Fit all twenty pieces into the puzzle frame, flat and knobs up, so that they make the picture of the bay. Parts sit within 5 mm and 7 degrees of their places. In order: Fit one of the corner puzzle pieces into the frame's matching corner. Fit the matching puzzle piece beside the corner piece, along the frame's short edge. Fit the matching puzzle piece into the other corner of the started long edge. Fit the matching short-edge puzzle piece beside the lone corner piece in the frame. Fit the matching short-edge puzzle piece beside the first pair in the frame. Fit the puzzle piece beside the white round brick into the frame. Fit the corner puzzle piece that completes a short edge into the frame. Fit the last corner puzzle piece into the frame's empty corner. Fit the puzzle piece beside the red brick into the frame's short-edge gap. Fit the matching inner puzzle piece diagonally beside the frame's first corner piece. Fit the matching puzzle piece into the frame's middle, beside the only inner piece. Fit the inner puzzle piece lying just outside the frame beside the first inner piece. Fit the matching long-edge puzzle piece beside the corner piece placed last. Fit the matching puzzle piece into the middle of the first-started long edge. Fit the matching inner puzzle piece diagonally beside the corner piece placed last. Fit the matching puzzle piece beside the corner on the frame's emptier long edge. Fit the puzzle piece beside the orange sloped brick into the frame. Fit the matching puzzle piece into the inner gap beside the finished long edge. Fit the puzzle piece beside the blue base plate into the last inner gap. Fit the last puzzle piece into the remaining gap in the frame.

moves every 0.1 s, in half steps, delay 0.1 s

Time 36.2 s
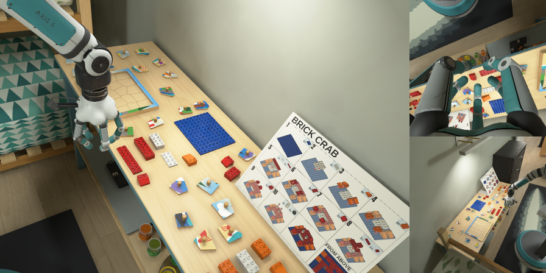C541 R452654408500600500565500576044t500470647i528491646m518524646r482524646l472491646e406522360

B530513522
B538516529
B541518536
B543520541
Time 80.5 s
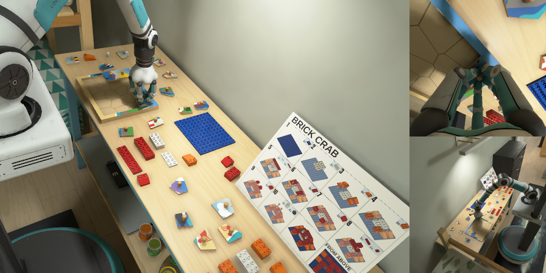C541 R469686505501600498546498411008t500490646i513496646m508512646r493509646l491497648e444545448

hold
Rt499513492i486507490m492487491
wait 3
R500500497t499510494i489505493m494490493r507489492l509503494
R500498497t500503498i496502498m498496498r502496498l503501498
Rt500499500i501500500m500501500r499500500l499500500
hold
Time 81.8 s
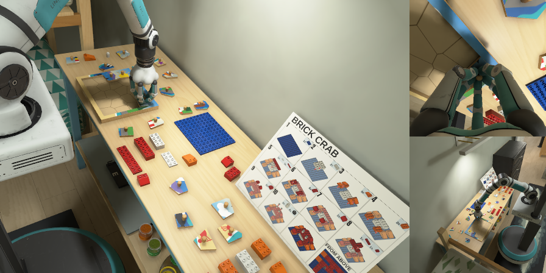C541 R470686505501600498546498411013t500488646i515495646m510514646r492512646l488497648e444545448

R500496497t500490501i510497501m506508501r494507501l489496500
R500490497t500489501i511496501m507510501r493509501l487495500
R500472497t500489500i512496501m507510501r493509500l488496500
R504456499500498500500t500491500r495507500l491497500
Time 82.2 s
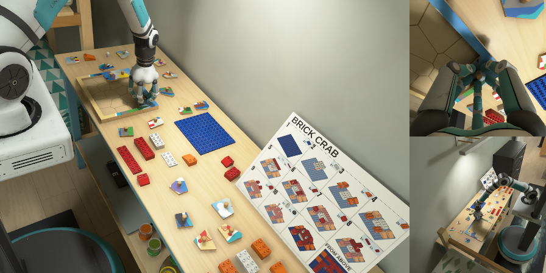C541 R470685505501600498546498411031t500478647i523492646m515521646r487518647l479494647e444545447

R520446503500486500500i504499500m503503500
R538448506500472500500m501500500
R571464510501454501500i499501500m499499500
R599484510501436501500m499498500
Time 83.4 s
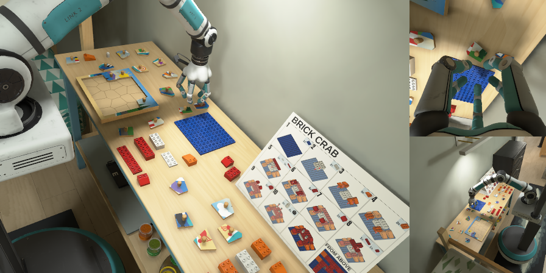C541 R521674500500600500599500510046t500469647i530490646m519525647r482525647l470491647e467553438

R508502494
R501502496501498499500
hold
hold
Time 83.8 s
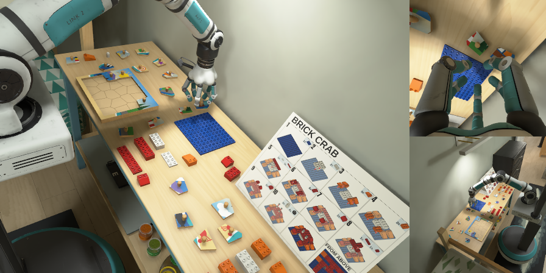C541 R523674499500600500599500516046t500469647i530490646m519525647r482525647l470491647e467553437

hold
hold
R486506506500504500500t500504500i497501500m498498500r502497500l504501500
R472512512500506500500t500506500i496502500m497496500r503496500l506502500
R458524518500508500500t500506500i496502500m497496500r503496500
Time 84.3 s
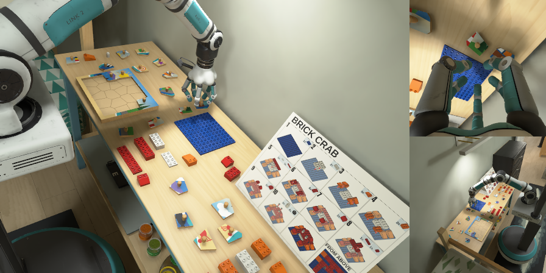C541 R522674500500600500599500515045t500470647i529490646m518525647r482524647l471491647e467553438

R455532520500512500500t500506500i495501500m497496500r503495500l506502500
R462540516500510500500t500506500i495501500m497496500r503495500l506502500
R475542509500506500500t500506500i495501500m497496500r504495500l506502500
R486542503t500506500i495502500m497496500r504495500l506502500
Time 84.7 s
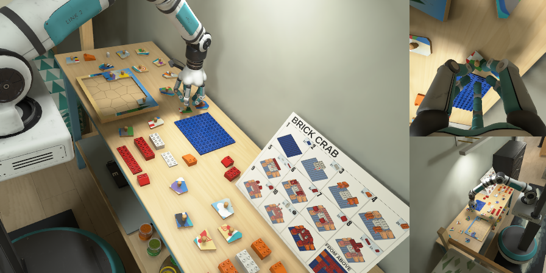C541 R513681504500600500600500508031t500478647i524492647m515520647r486519647l478493647e464555442

R496536501t500506500i495502500m497496500r504495500l506502500
R501526499t500506500i495502500m496496500r504495500l507502499
R501516499t500506500i495502500m496495500r504495500l507502499
Rt500506499i495502499m496495499r504495499l506502499
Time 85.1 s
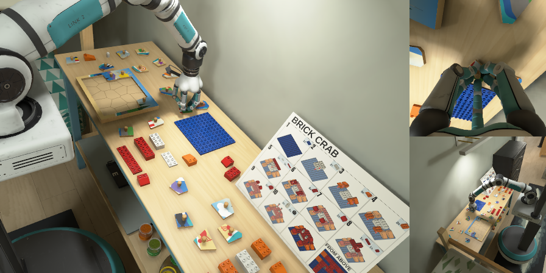C541 R511688505500600500600500507018t500485647i518494647m511515647r490513647l485495647e464560444

Rt500506499i495502499m497495499r504494499l506502499
Rt500501499i495501500m500499499r501498499l506502499
Rt500502499i499500500m499498499r502497499l504501500
Rt500506497i495502497m495493496r505493495l507502496
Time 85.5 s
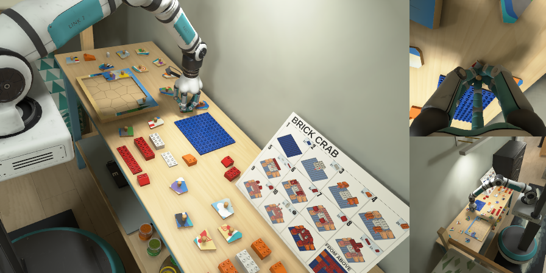C541 R511689505500600500600500507011t500489648i514496647m509513647r493510648l489497648e465561444

Rt500511494i489504492m491488492r509488491l513504491
Rt500513493i485505490m489486490r511485489l516505488
hold
Rl515504490
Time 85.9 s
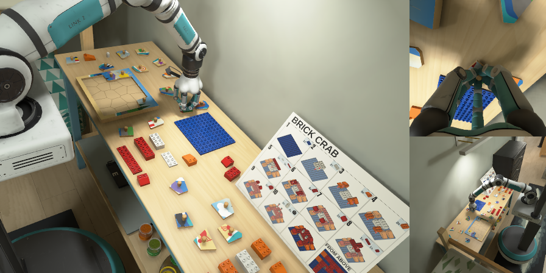C541 R511689505500600500600500507008t500490647i513496646m509512647r494509647l491498647e465561444

Rr510486490
R500500497l514504491
hold
R499500496
hold
R500500497
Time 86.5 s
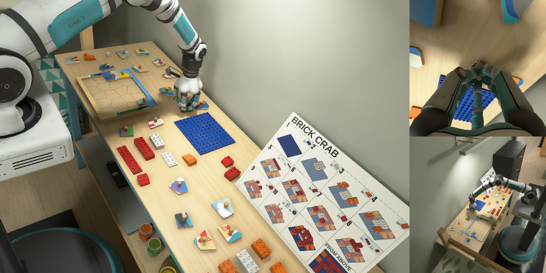C541 R511689505500600500600500507008t500490647i513496646m508512647r494509647l491498647e465561444

hold
R500492497
R500476497
R497454497500502500500
R490436496500506500500
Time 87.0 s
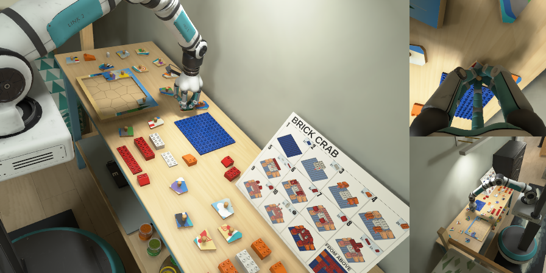C541 R511686504500600500600500507008t500490647i513496646m508512647r494509647l491498647e464559443

R473434491500518500500
R449444481500536500500
R423462473500554500500
R402480466500570500500
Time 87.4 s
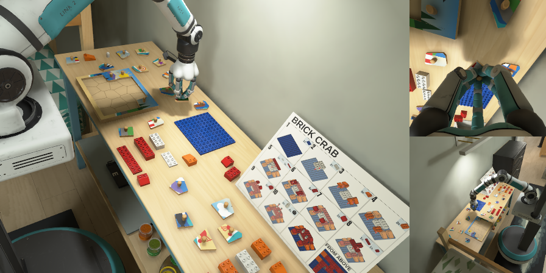C541 R503673502500600500599500487008t500490647i513496646m508512647r494509647l491498647e459547440

R392492462500578500500
R388496461501580501500
R388498461501580501500
R389496459499580501500t500512493i486506491l513504491
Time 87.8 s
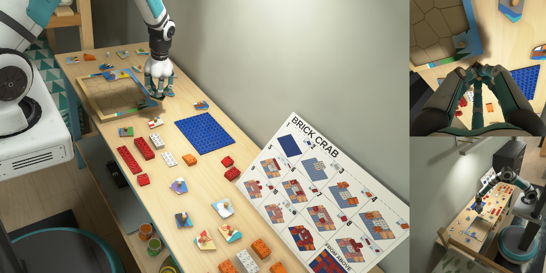C541 R480671495500600501576500435008t500490647i513496646m508512647r494509647l491498647e448534436

R399496463499574501500
R413498469501564501500
R439500477501546501500
R466498486499526501500
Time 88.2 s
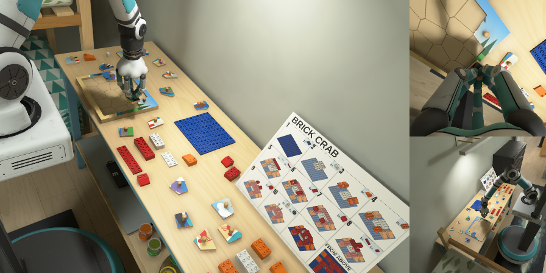C541 R459670488500600501535500406008t500490647i513496646m508512647r493509647l491498646e438526434

R484500493499512501500
hold
hold
hold
R504506510
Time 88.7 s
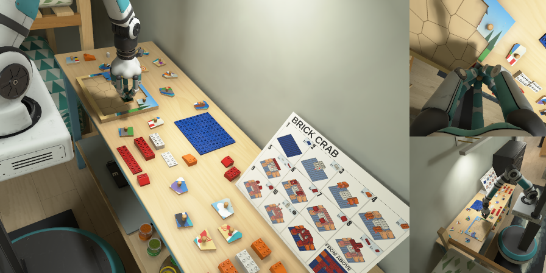C541 R456670487500600500527500404008t500490647i513496646m508512647r493509647l491498646e435525433

R506514525l513504492
R511526541
R512536548
R512542542
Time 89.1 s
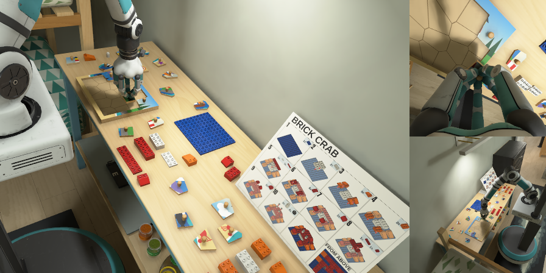C541 R458673492500600500527500404008t500490647i513496646m508512647r493509647l491498646e437529437

R508544530
R503538514
R501532504
R500524500
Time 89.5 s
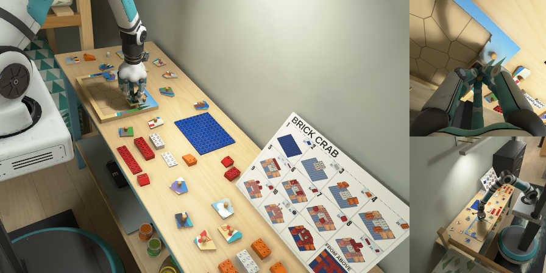C541 R460681499500600499527499404008t500490647i513496646m508512647r493509647l491498646e439537444

R500518497
R501512496m490486490l512504493
R504508496
R504506496
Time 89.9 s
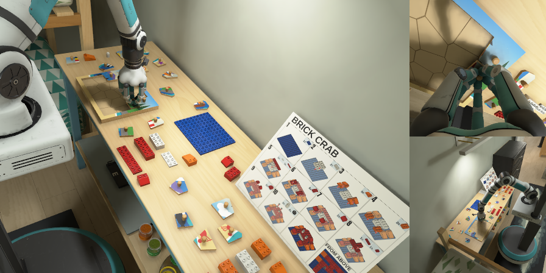C541 R460686499500600500527500404008t500490647i513496646m508512647r493509647l491498647e440540446

R503504497
hold
R501500499
hold
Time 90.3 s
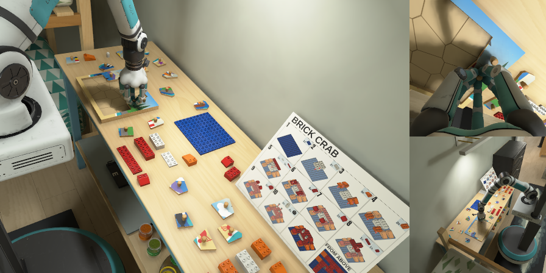C541 R460686499500600500527500404008t500490647i513496646m508512647r493509647l491498647e440541446

hold
Rt500509495i489505494m492489493r509490493l509503495
R500498497t500503498i496502498m497496498r503496498l503501498
Rt500499500i501500500m501500500r500500499l499500500
Rr500500499
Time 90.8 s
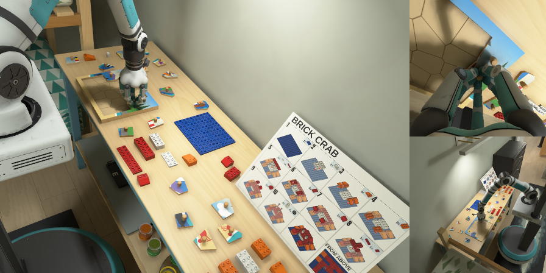C541 R461686499500600500527500404009t500489647i513496646m509512647r493510648l490497647e440540446

Rm500501499r500500499
Rt500499499i501500499m500501499r500501499l499500499
Rt500497499i503499499m502502499r498502499l497499499
Rt500492500i507498500m504505500r496506500l492497500
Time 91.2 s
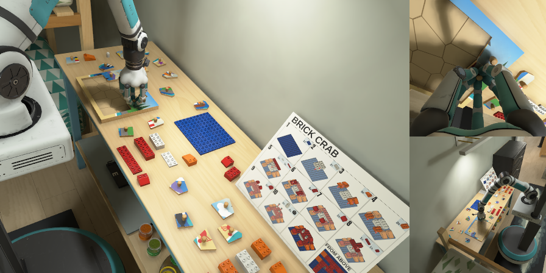C541 R461686499500600500527500404012t500488647i515496646m509514647r492511647l489497647e440540446

R499496499t500490500i510497501m506507500r494507500l490496500
R499490499t500489500i511496501m506509500r494508500l489496500
R500474497t500490500i511496501m507509500r494508500l489496500
R501456493500496500500t500491500i509497500m506508500r495508500l491497500
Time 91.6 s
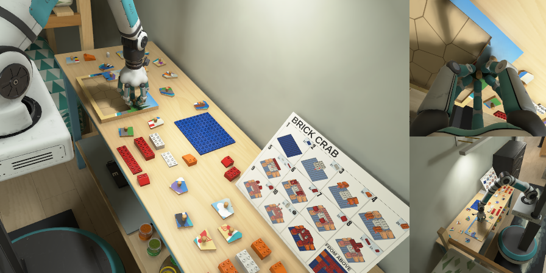C541 R461685499500600500527500404030t500478647i524493646m515520646r487518646l480494646e440540445

R511446480500486500500m503504500
R521448461500472500500i502499500m501501500r498503500
R537466433500450500500i499500500m499499500
R551484410500430500500
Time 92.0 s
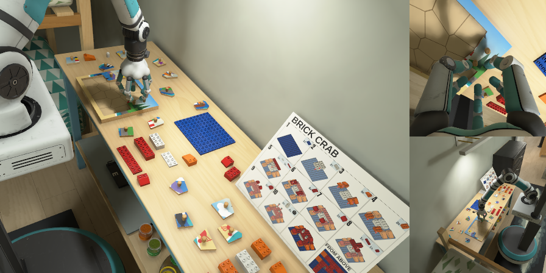C541 R464673494500600500542500409047t500469647i532490646m519527646r482525646l471491646e440529436

R558496400500422500500i498501500
R558500400500422500500
R556502402499422499500
R556502402499422499500
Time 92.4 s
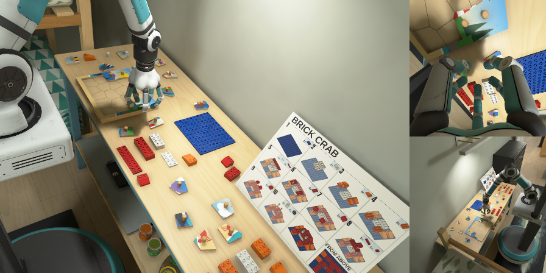C541 R476672472500600500584501446047t500469647i530490646m519526646r482525646l471491646e447524426

R555500403499422499500
R555500403499422499500
R555500406500424500500
R554502404500424500500
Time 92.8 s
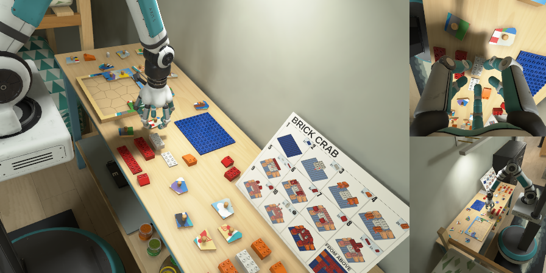C541 R487672454500600500600500494047t500469647i530491646m519526646r482525646l471491646e453522418

R554502404499424499500
R555502406499424499500
R555502406499424499500
R554502404499424499500
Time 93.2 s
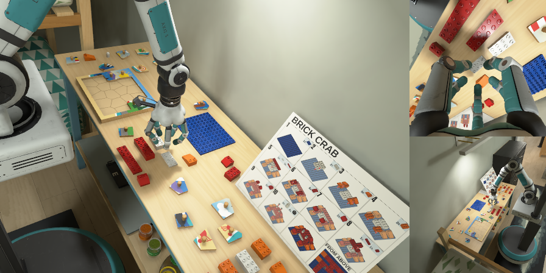C541 R498672434500600501588500548047t500469647i530491646m519526646r482525646l471491646e460521408

R554502404499424499500
R555502406499424499500
R555504406499426499500
R554504407499426499500
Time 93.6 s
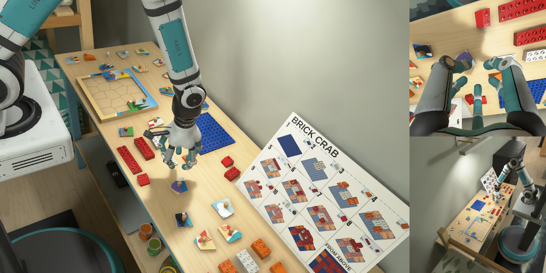C541 R510672413500600501548499588047t500469647i530491646m519526646r482525646l471491646e466521397

R552506411499428499500
R548508419499434499500
R537508436499448499500
R521506461499470499500
